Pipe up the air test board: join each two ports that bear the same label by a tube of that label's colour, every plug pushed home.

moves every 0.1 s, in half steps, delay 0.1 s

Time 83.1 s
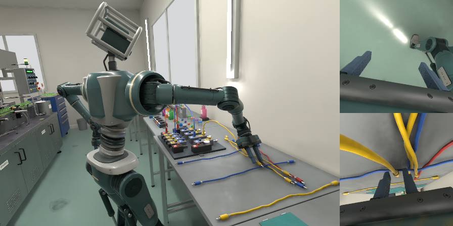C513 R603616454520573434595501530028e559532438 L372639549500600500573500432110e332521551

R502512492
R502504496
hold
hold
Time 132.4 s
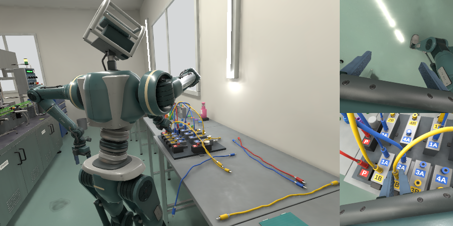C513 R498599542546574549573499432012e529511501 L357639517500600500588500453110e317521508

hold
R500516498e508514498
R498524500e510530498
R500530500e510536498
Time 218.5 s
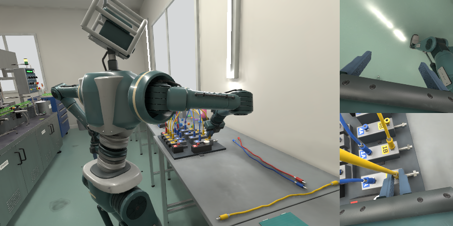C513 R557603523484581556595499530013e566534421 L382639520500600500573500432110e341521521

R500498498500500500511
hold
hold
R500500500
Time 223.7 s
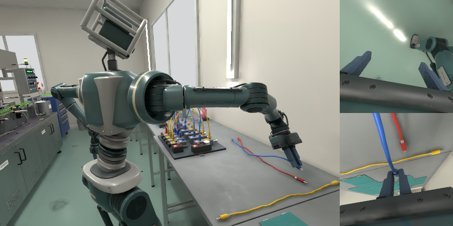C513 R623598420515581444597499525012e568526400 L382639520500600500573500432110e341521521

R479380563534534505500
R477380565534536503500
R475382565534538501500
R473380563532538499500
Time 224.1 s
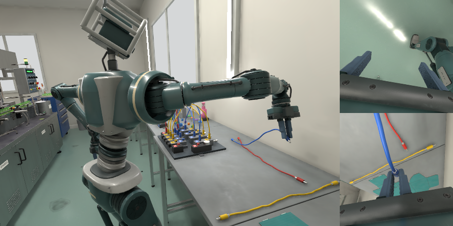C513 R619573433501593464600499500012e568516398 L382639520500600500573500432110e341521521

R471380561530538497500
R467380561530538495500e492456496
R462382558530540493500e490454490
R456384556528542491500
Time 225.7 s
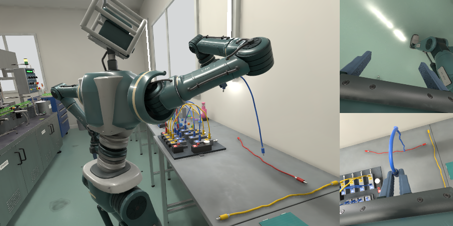C513 R560524460556582514526500403012e561494384 L382639520500600500573500432110e341521521

R429600559500486502500e511496581
R423590567500476504500
R419584575500470502500
R419580581502468500500
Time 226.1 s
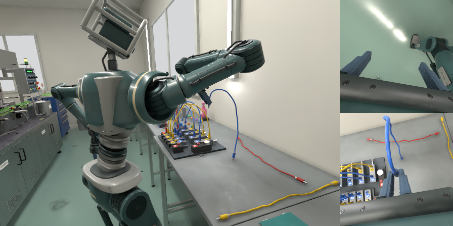C513 R545544472554582520536499407012e563493401 L382639520500600500573500432110e341521521

R422578585502470498500
R428578587504470496500e479522619
R432580591504470494500e471530617
R438580596506472494500e463538611
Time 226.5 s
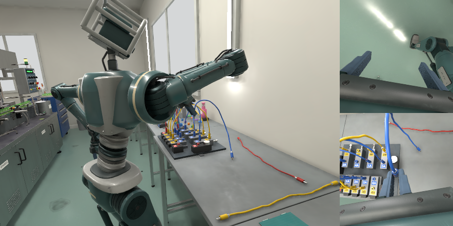C513 R529561490550580532555499416012e561497426 L382639520500600500573500432110e341521521

R444582598506474492500
R452584596508476492500
R464592591508480494500
R479598583506482494500e466564559
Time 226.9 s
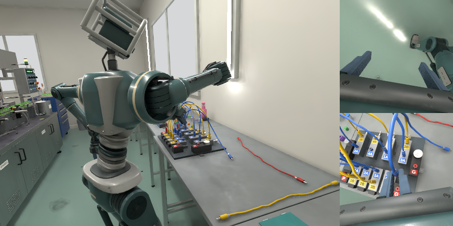C513 R517578509547576544569499427012e553507448 L382639520500600500573500432110e341521521

R496588560504488496500e476554537
R507568536e487540519
R509538514
hold
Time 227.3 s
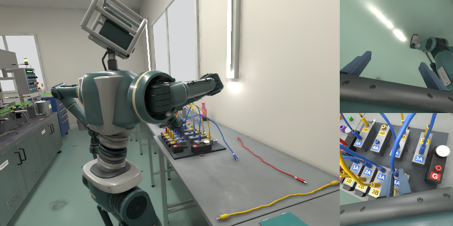C513 R516595520545574549574500432012e547518457 L382639520500600500573500432110e341521521

hold
hold
hold
hold
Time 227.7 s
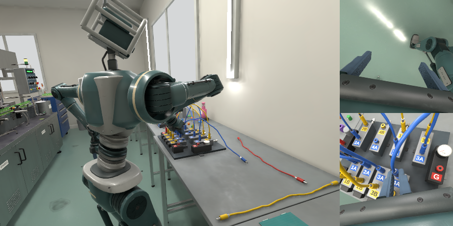C513 R516596520545574549574500432012e547519457 L382639520500600500573500432110e341521522

hold
R500508500500500498500
R500516500498500496500
R500518500
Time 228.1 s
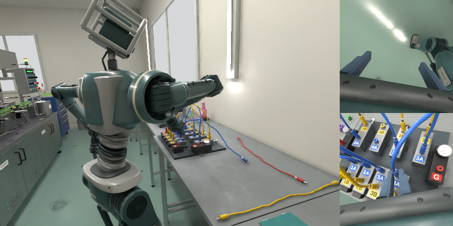C513 R516597520546574549574499432012e547520457 L382639520500600500573500432110e341521522

R502512500
R502508500
R502504502
R502508502
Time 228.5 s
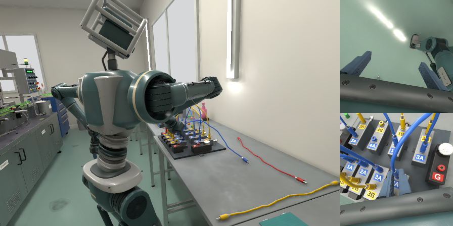C513 R517599520547574549574498432012e546522458 L382639520500600500573500432110e341521522

R500512500
hold
hold
hold
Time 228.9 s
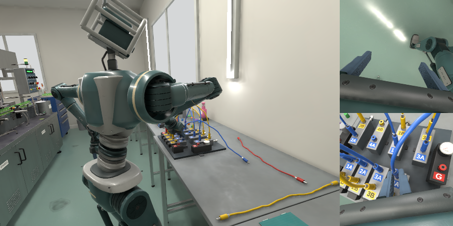C513 R516600520547573549574498432012e546523458 L382639520500600500573500432110e341521522

R502514500
R502522500
R502532502
R502536500
R502534500
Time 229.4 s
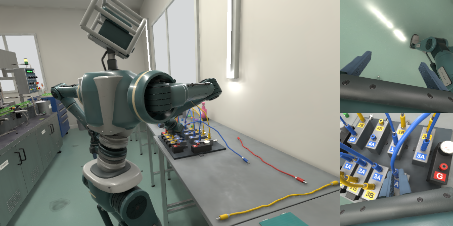C513 R516601520548573549573498432012e545524458 L381639520500600500573500432110e341521522

R502524500
R502512500e500498500
R502500502e504486498
R502498502
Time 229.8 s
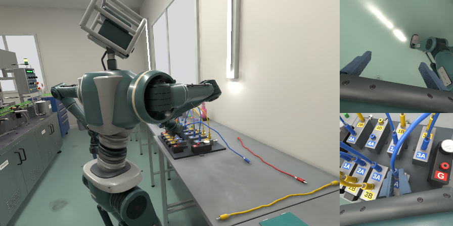C513 R516602520548572550573498432012e545525459 L381639520500600500573500432110e341521522

hold
hold
hold
R502498500500500500511
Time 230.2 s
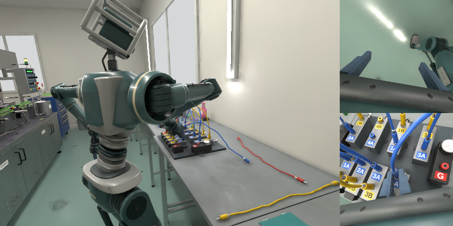C513 R516602520547574549574498432012e545524459 L382639520500600500573500432110e340521521

hold
R500498500
hold
R496496498
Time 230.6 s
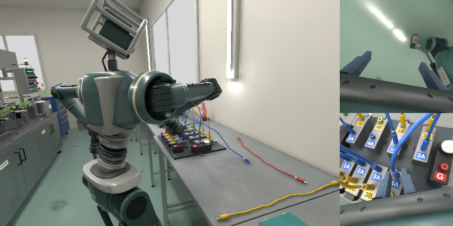C513 R517602521547574549574498432023e546523458 L382639520500600500573500432110e340521521

R489474480498498502500
R484452455494494506500
R499444422483484515500e549444438
R520454397469474523503e570430397
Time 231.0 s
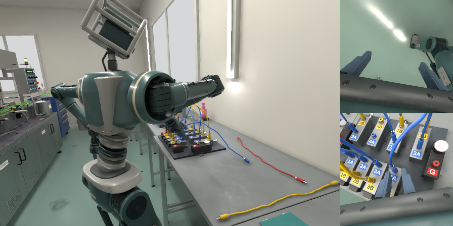C513 R514596514543577548576498435023e548520456 L382639520500600500573500432110e340521521

R539466382461466528500e576432363
R549480378457462528500
R557490378455462526500
R563494379453460522500
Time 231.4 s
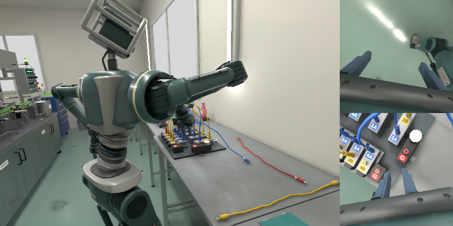C513 R523589490518593531589498455026e562507431 L382639520500600500573500432110e341521522

R567498377455460518500
R571502377457460514500
R575506375460460510503e502522394
R579510377462458506500e498538400
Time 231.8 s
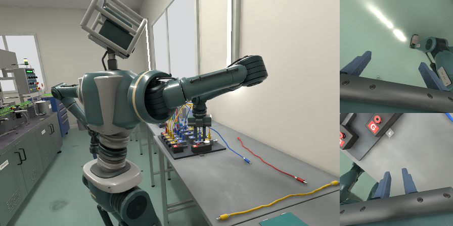C513 R537589465501600503598499482026e567505404 L382639520500600500573500432110e341521522

R581514377466458503500e492542406
R583516379470458499500e486540407
R585520381474458497500e478544403
R587524385478460495500 Le502500504
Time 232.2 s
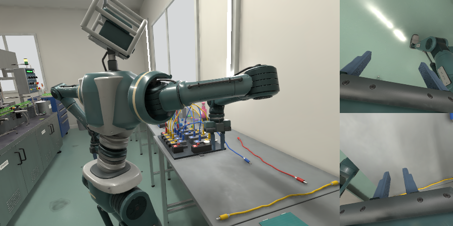C513 R553591441502598482599500512029e565513383 L382639520500600500573500432110e340521521

R580522397482464495500
R566518417486470495500
R538514450492482498500
R515506479496492498500
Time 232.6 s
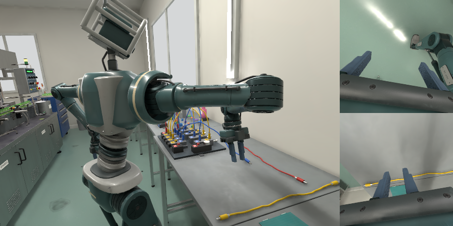C513 R568595422510596473594500535029e559519366 L382639520500600500573500432110e341521521

hold
hold
B501501501
B508504510
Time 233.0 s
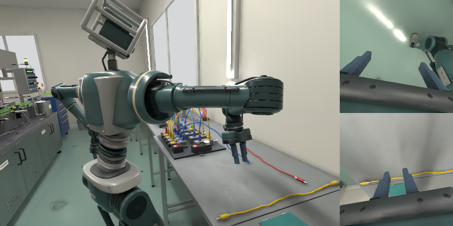C513 R568595421511595472593500537029e558519365 L382639520500600500573500432110e341521521

B520512526
R502500504 B534520544
B544527557
B548530562
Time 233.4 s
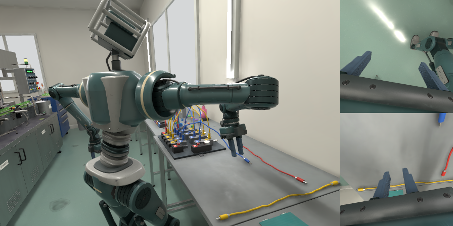C513 R571596443513595473589500545029e564519381 L377639525500600500579500438110e337521523

B547530560
B539525551
B528517536
B513508518
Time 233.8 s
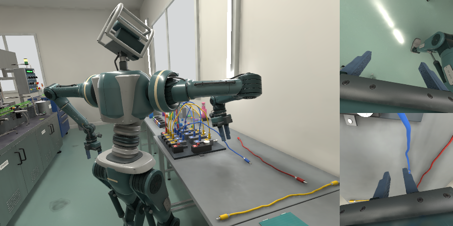C513 R572596486517595475581500559029e575519425 L366639535500600500588499452110e327521526

hold
hold
hold
hold
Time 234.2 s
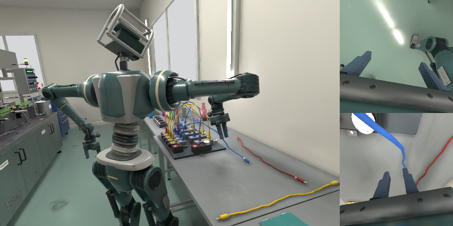C513 R571595489518595476580500560029e576519433 L365639535500600500588500453110e325521526

hold
hold
R525508483496504498500
R550516464488508492500
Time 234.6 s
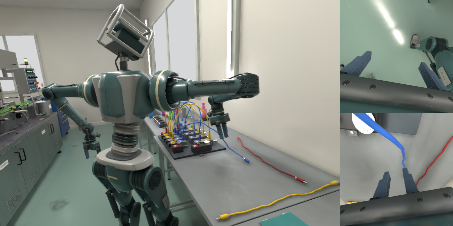C513 R571596489518595476580500560029e576519433 L365639536500600500588500453110e325521526

R568522443473510483500
R573524433463508474500e505516516 Le498500500
R560530442467506477500
R540534458477504483500
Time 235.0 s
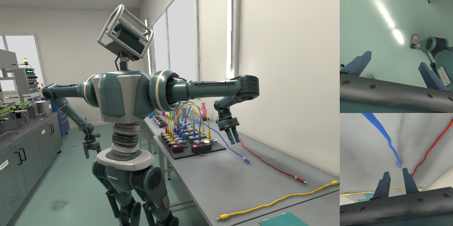C513 R585600478528586457584500555029e576521433 L365639536500600500588500453110e325521526

R519522479488502492500
R506510492
hold
hold
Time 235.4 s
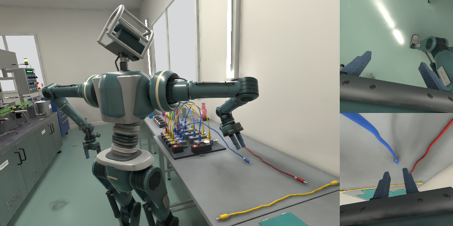C513 R589604473532581450585500553029e577523435 L365639536500600500589500453110e325521526

hold
hold
R498500500
R498500498
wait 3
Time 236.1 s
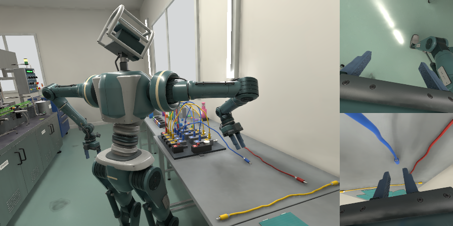C513 R589604473532581450584500554029e577523435 L365639536500600500588500453110e325521526

R506512494502500502500
R510526488506500504500
R515540483508502504500
R517546479508502504500
R517550479508500504500
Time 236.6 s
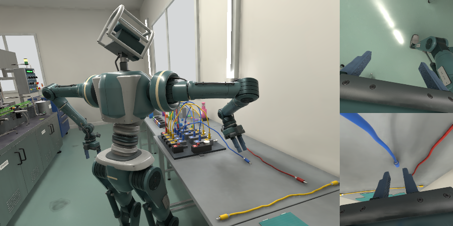C513 R591609471530583453585500553029e576524433 L365639536500600500588500453110e325521526

R517550479
R513540483504500502500
R506528488
R502514494
